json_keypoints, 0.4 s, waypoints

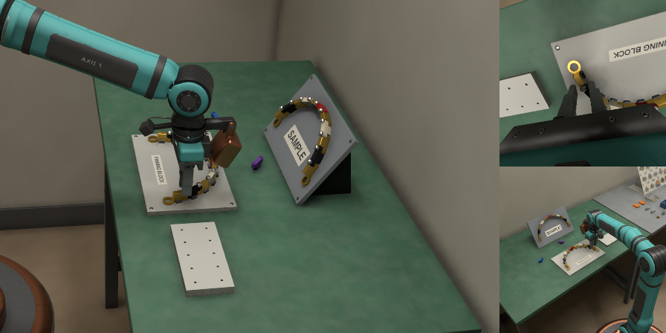R 603 6 46, 0 -1 -100, -28 96 0, 23. Camera 738 -1436 1027, 0 84 -54, 99 6 9
{"arm": {"points": [603.5, 6.5, 165.7, 609.2, -14.6, 45.8, 597.5, 26.3, 45.6]}}

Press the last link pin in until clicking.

{"arm": {"points": [603.4, 17.4, 207.5, 615.0, -22.1, 87.4, 591.6, 57.1, 87.6]}}
